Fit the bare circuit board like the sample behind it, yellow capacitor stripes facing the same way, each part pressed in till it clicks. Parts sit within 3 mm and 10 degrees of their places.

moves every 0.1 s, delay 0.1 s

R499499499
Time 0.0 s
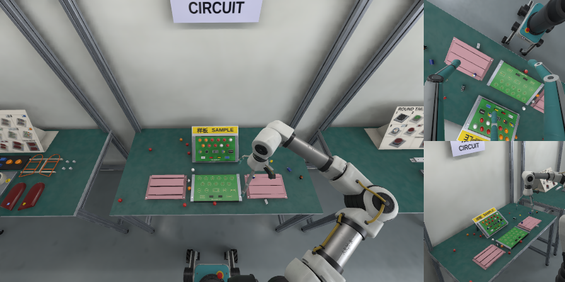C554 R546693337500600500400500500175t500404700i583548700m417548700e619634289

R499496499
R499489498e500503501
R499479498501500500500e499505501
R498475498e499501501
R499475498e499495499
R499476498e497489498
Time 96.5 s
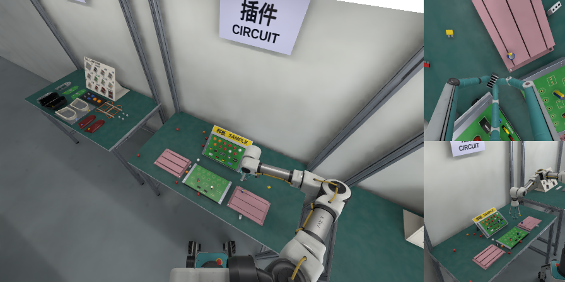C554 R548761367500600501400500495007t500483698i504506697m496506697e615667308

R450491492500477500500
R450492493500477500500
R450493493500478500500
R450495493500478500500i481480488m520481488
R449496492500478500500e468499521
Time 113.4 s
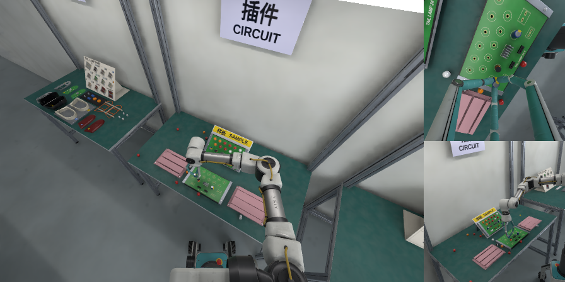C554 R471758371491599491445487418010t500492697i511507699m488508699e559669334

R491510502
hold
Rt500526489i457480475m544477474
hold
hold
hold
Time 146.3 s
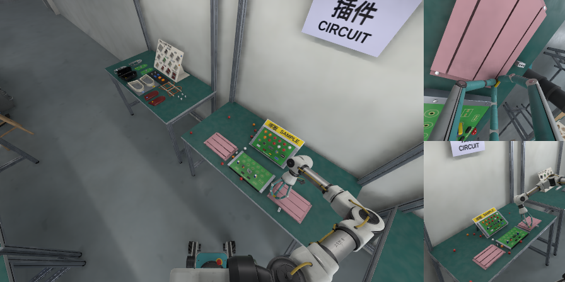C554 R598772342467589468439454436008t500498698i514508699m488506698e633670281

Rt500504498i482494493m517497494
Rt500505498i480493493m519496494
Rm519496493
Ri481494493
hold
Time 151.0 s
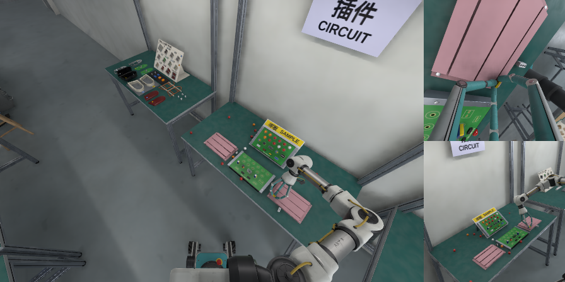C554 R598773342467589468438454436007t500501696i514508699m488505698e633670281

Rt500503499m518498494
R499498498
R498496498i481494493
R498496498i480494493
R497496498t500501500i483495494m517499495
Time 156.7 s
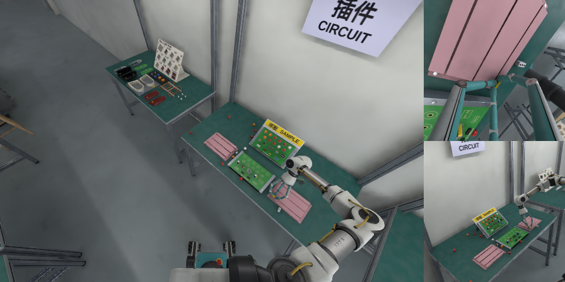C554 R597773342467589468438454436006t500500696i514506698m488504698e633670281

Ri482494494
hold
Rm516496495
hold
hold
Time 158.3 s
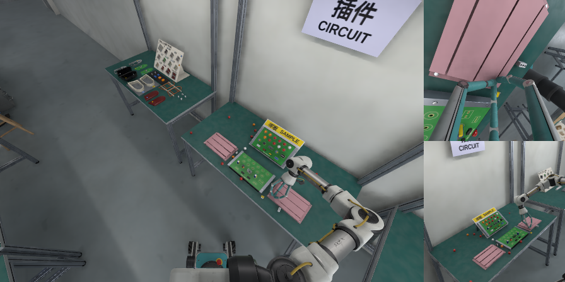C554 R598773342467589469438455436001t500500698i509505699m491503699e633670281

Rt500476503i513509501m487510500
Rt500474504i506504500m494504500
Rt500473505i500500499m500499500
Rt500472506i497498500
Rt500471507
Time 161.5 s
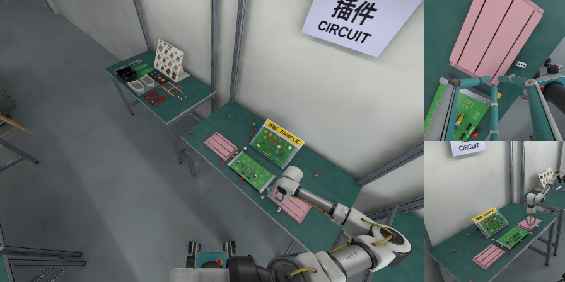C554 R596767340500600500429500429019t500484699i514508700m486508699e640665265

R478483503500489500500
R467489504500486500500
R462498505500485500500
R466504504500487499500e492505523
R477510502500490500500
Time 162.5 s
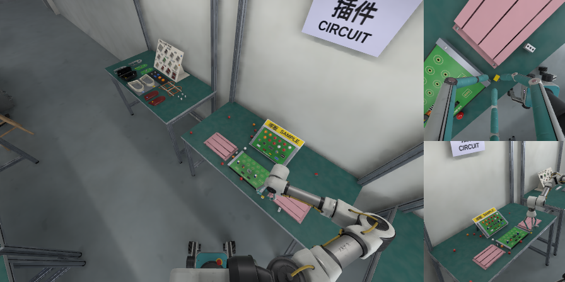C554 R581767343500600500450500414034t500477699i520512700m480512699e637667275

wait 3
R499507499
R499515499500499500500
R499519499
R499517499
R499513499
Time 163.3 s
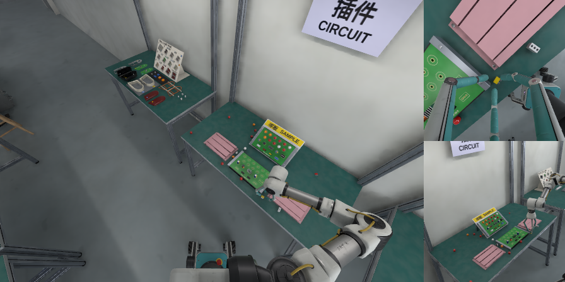C554 R581772343500600500450500413034t500477699i520512700m480512699e636669275

R500510499
R500506499
R499502499
hold
hold
Rt500504500i496498500m504498500
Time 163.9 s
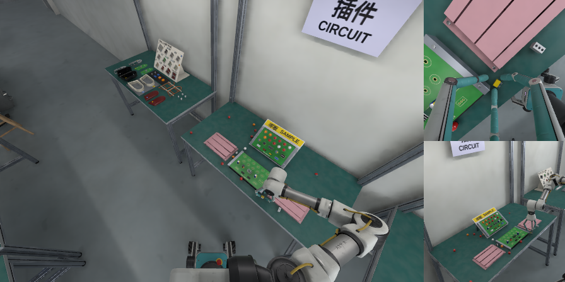C554 R581776343500600500450500413034t500477699i520512699m480512699e635670276

hold
Rt500504500
Rt500504500i496498500m504498500
Rt500504500i496498500m503498500
Rt500504500m503498500
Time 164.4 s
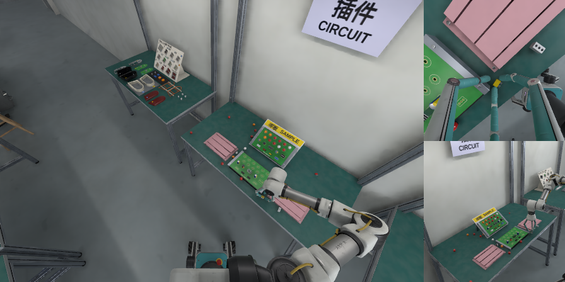C554 R581776343500600500450500413023t500483699i517510699m485509699e635670276

Rt500504500i496498500m503498500
Rt500504500i496498500m504498500
Rt500504500i500501500m499500500
Rt500504500i500501500
Rt500504500m499501500
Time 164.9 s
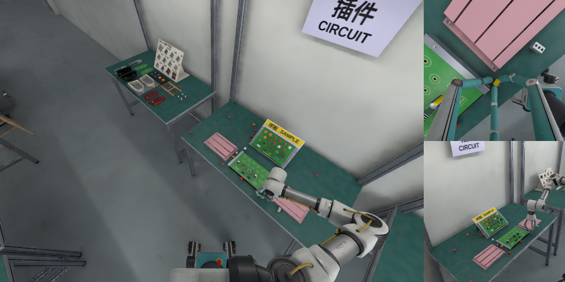C554 R581776343500600500450500413017t500489699i516509699m486508699e636670276

Rt500504500
Rt500504500
Rt500504500
Rt500500499i499499500m501499500
Rt500503498i494496498m506496498
Rt500505498i491495497m509495497
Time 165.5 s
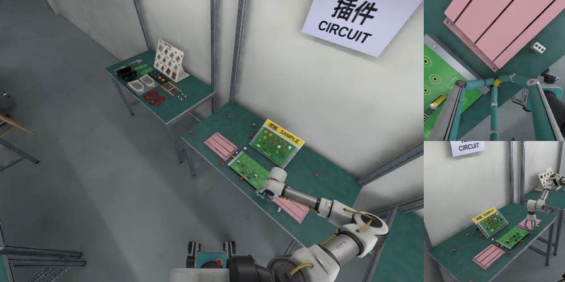C554 R581776343500600500450500413013t500495699i516509699m486508699e636670276

hold
hold
Rt500503499
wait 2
R499492499
R499484499500501500500
R499481499500508500500t500503499
R499482499500515499500i494498498
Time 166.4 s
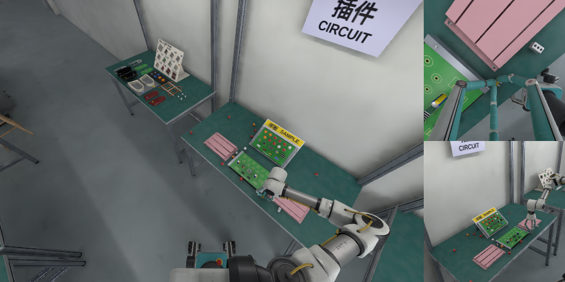C554 R581774343500600500450500413005t500499697i513506698m489504698e636670276

R499484499500521499500
R499485499500522500500
R499485499500523500500
R499485499499523500500
R499485500499523500500
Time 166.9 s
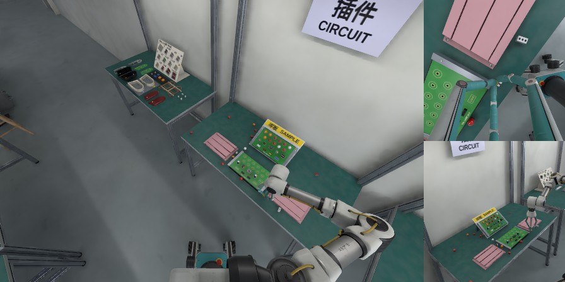C554 R581767343500600500428500431004t500500697i513506698m489504698e637668274

R499485500500523500500
R498485499500523500500
R498485499500523500500
R498485500500523500500e501493499
R499485500499523500500
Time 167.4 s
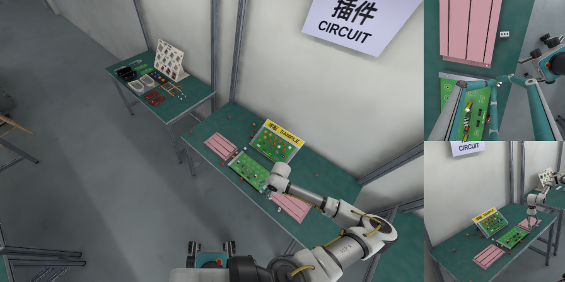C554 R581761343500600500408500460004t500500697i513506698m489504698e637667274

R499485500499522500500
R498485500499522500500
R498485500500522500500
R498485500500523499500
R498485500500523499500
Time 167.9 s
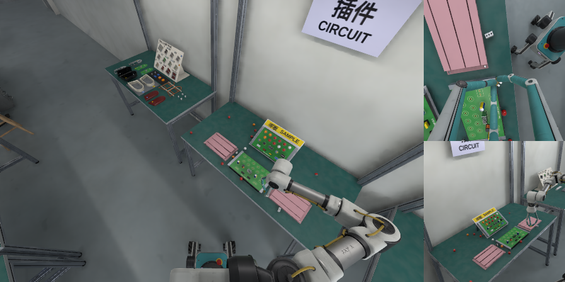C554 R581755343499600499400499494004t500500697i513506698m489504698e637664274

R497485500500523500500
R497486500500523500500
R497486500500523500500
R496486501499523500500
R495488502499522500500
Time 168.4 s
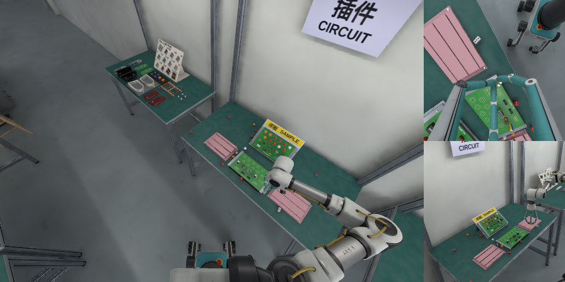C554 R580749344500600499404500529004t500500697i513506698m489504698e637663273

R495495503499522499500
R495503503500522499500
R496509502500523500500
R497512501500523500500e499502502
R497512500500523500500
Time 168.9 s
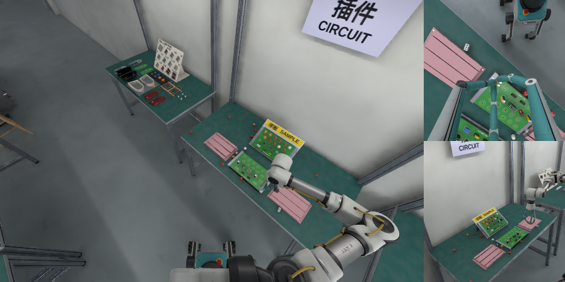C554 R578748345500600498420501560004t500500697i513506698m489504698e636664276

R498512500500523499500
R498513500500523499500
R498513500500523500500
R498512500500522500500
R499512499500522500500
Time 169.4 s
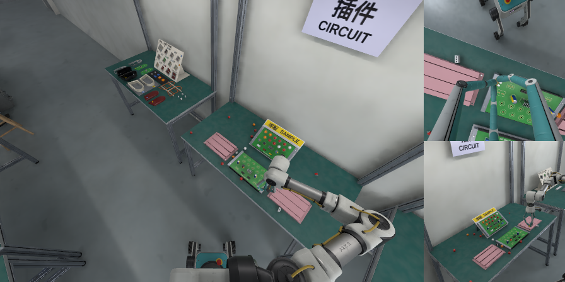C554 R578754345500600498446502584004t500500697i513506698m489504698e636666277

R499512499500523499500
R499512499500523499500
R499512499500523499500
R499512499500522500500
R499513499500520500500
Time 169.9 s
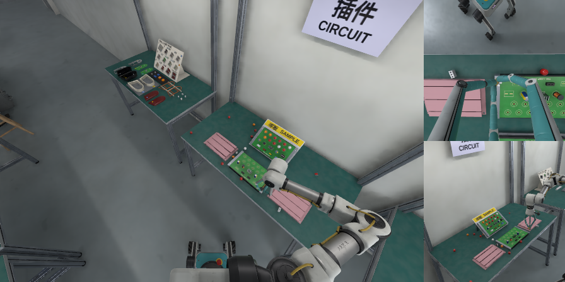C554 R578760345500600498478502598004t500500697i513506698m489504698e635668278

R499512499500516500500
R498508500500510500500
hold
R499500499
hold
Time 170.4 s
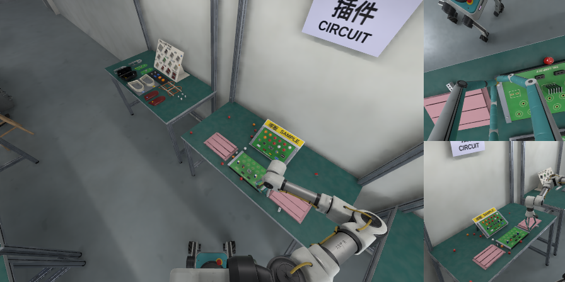C554 R578765345499600497500503600004t500500697i513506698m489504698e635670278

hold
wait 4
R500504499500499499500e500498501
R500510499500498499500
R500513499500498500500
R500512500
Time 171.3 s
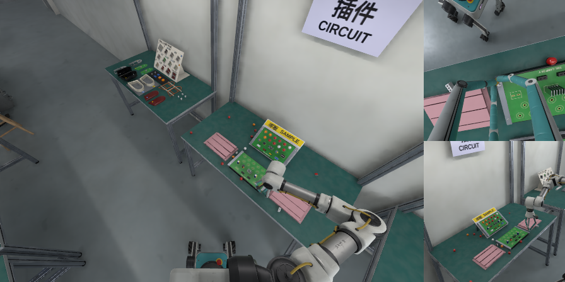C554 R578767345500600497498503600004t500500697i513506698m489504698e634670279

R500507499501499500500
R499503499
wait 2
Ri494498499
Rt500495501i497500500m503501500
Rt500485502i503504501m496505501
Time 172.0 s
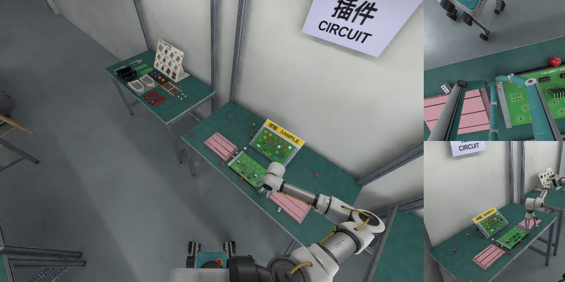C554 R578770346500600498497502600004t500500697i513505698m489504698e634671279

Rt500478502i507506501m492507501
Rt500483501i508507501m491508501
Ri507505501m493505501
Ri502502501m497502501
hold
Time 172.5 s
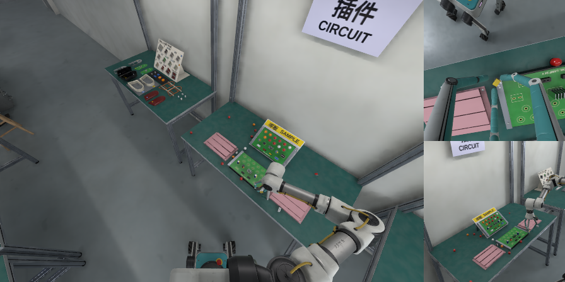C554 R578770345500600498497502600033t500477699i520512699m480512699e634671279

Ri499499500m500499500
Rm501499500
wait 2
R499497499
R499494499
R499489499
R499486499500499500500t500502500i498499500m503499500
R499484498502493500500i496498499m504498499
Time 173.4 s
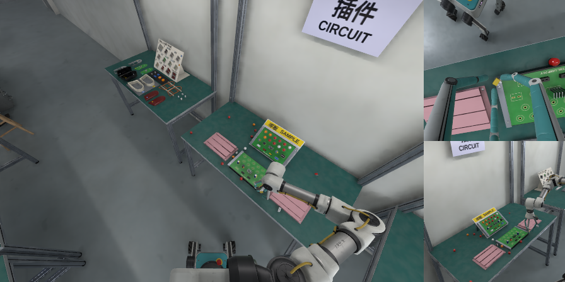C554 R578769345500600498497502600033t500477699i520512699m480512700e634671279

R500485497505487500500t500506498i491495497m509495497
R500486497508482499500t500500501i499499500m501499500
R499487497509480499500t500503499i496498499m505497499
R499488497509479498500t500499501i504502502m496502502
R498489497509479498500
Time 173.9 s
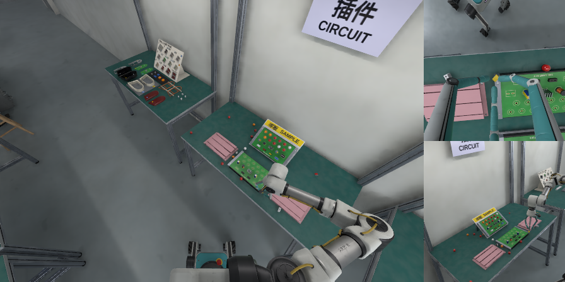C554 R578763345500600506478494597023t500480699i515509698m485509699e637668274

R500489498509479497500m496502501
R500489501509479497500
R502489505509479496500
R503489510509479496500
R506488514509479495500
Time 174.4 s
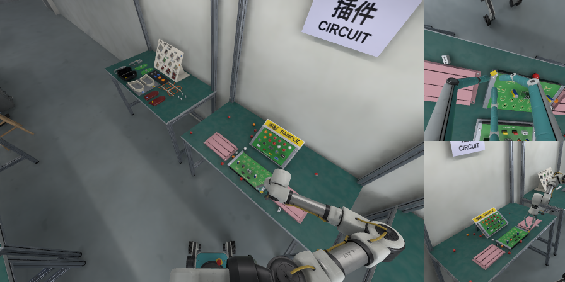C554 R579758347500598520448483584027t500480699i517510699m483510700e639667267

R507488518509479494500
R509489520509480494500
R509489520509480493500
R509489519510480493500
R508489517510480492500
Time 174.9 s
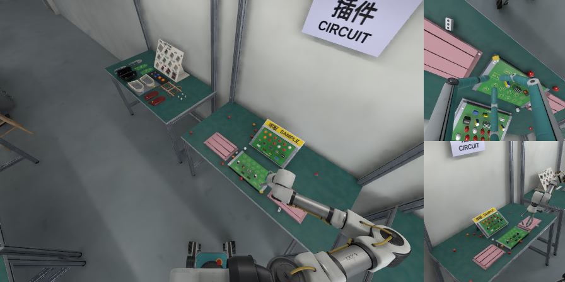C554 R582754355500595532423479561027t500480699i517510699m483510700e640665264

R508489515510480492500
R509489514509481491500
R509489513509481490500
R509490512509481490500
R510491510510481489500
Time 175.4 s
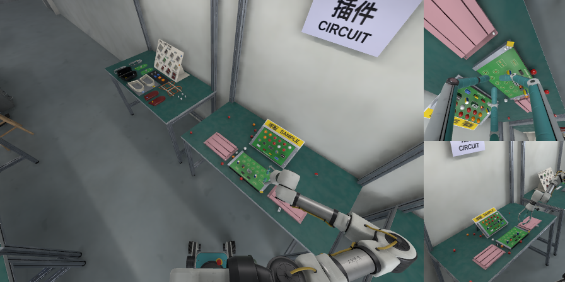C554 R586749364500589545407484532027t500480699i517510699m483510700e641664261

R511493509510482489500
R511498506510482489500
R510503505509483488500
R510507502509483488500
R508508501509483487500
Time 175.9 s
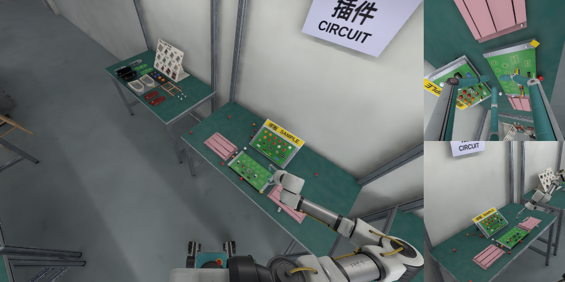C554 R591747369500582557400498503027t500480699i517510699m483510700e642663255

R508509499510483487500
R507510498510484486500
R506510497510484486500
R505510496509485485500
R504510495509485485500
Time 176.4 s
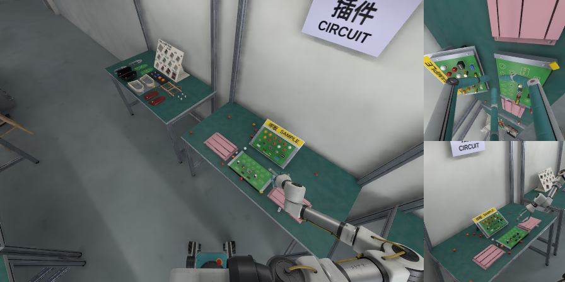C554 R595751370500573568404520479027t500480699i517510700m483510700e643663251

R503511493509485484500
R502511492509486484500
R500510489509486484500
R496511483509487484500
R490510476510487483500
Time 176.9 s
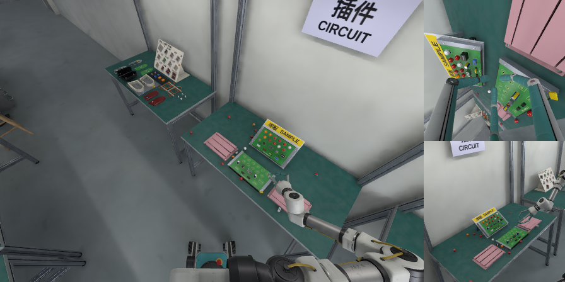C554 R597755368500563577419545463027t500480699i517510700m483510700e643664249

R484511470510487483500
R479511466510488482500
R476510466509488482500
R476510467509489482500
R477510469509490481500e497514510
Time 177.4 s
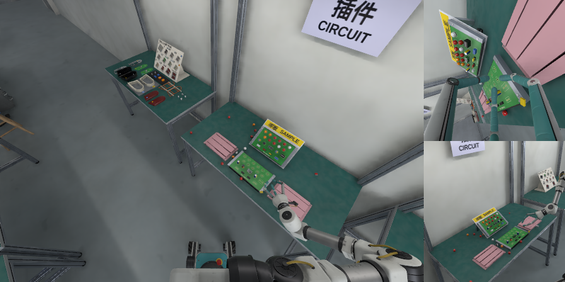C554 R591760356500551586442570458027t500480699i517510700m483510700e643666248

R478511471509490481500
R479510475510491481500
R481511478509491481500
R483511481509492480500
R487511485509493480500
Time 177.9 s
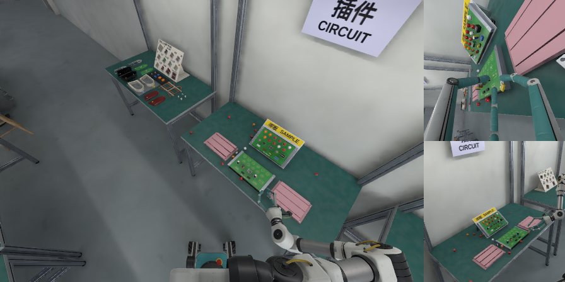C554 R582764344500539592471588463027t500480699i517510700m483510700e641674253

R490510490509494482500
R493510494507495484500
R495506497505496489500
hold
hold
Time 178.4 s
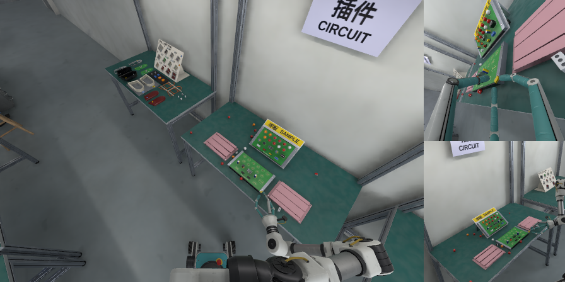C554 R578769340500528596499596472027t500480699i517510700m483510700e638684258

hold
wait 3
R500500505500501500500
R501502510
R501502513500501501500
R500502511
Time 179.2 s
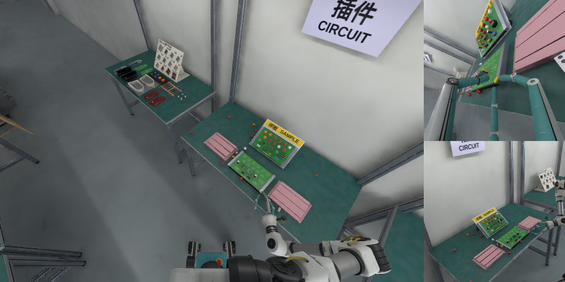C554 R578769342500527596500596473027t500480699i517510700m483510700e637684259

R500502509
R499501507
R499500504
hold
hold
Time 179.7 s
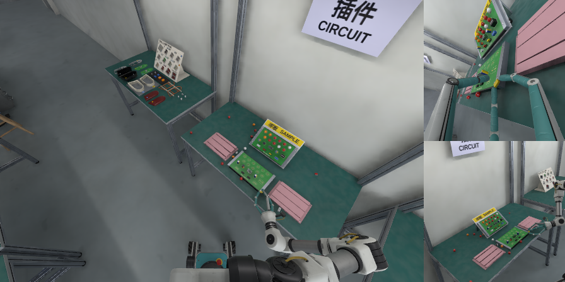C554 R578770346500527596499596473027t500480699i517510700m483510700e637685261

Rt500502500i498499500m503499500
Rt500504500i496497500m505497500
Rt500504500
Rt500504500i496498500m505497500
Rt500504501i500501500m501500500
Rt500504500m500500499
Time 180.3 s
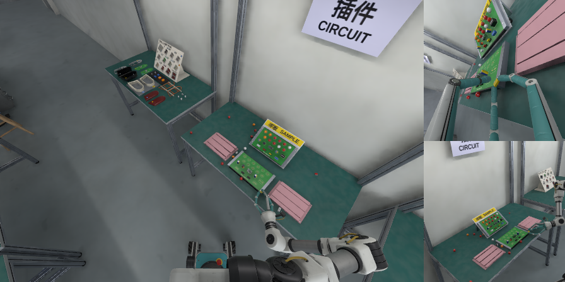C554 R578770346500528596499596472020t500485699i515508700m485508700e637685261

Rt500505500
Rt500506500
Rt500505500
Rt500505500
Rt500502499i497498499m502499499
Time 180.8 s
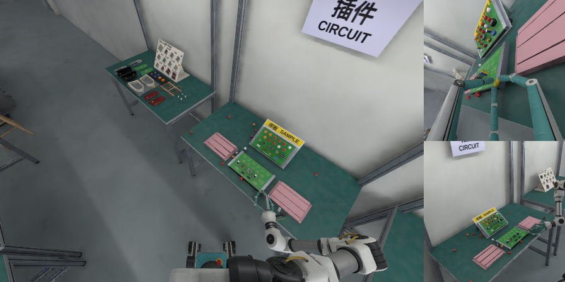C554 R578770346500528596499596472015t500493700i516509700m485508699e637685261

Rt500505498i491495497m508496498
Rt500509496i485492494m514493495
Rt500511495i482491493m518491493
hold
Rt500507497
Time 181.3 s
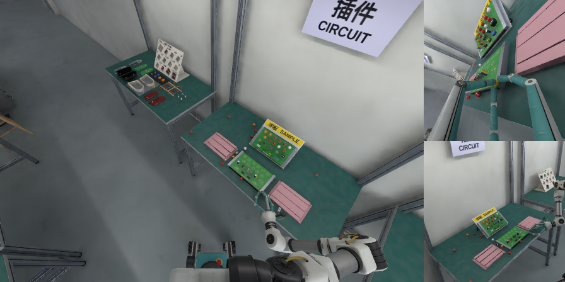C554 R578770346500528596499596472007t500499697i513506698m486506699e637685261

hold
hold
R499491499i483493494
R501484501499500500500m518492494
R510480511493501503500
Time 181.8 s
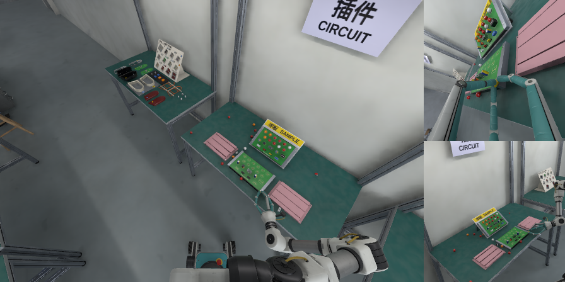C554 R578769346500528596499596472007t500499697i513506698m486506699e637685260

R521483523488501507500
R531485535484502509500
R536487539483502510500m518494493
R533488531482503511500
R525489520481504511500
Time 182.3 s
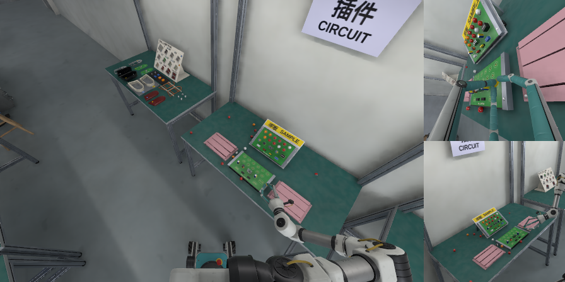C554 R589764358499546589488588454007t500499697i513506699m486506699e641672254

R516490509480504511500
R509490503480504510500
R505491497480505510500
R501492492480506510500
R498494487480506510500t500506498i482494494m519494493
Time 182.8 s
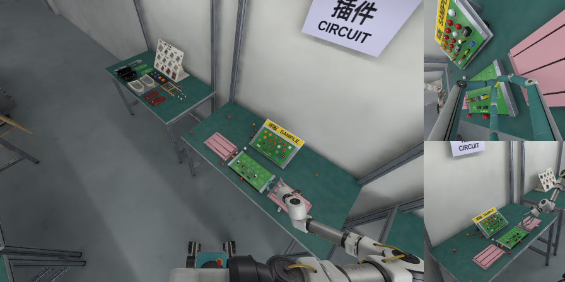C554 R596762360495570572471568432007t500499697i513506699m487506699e643663247

R496496484479506509500
R494497480479507508500
R491498476479507507500
R490498472479507507500
R490498472478507507500
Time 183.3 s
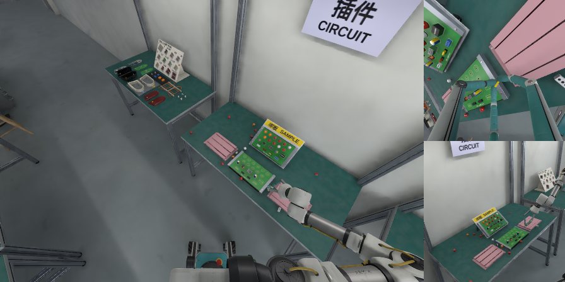C554 R593762351490587548457540419007t500499697i513506699m487506699e643660245

R496499480478508506500
R503500490478508505500
R508500498478508505500i481495493
R509500501478508505500m519495493
R508501502478508504500e495506533
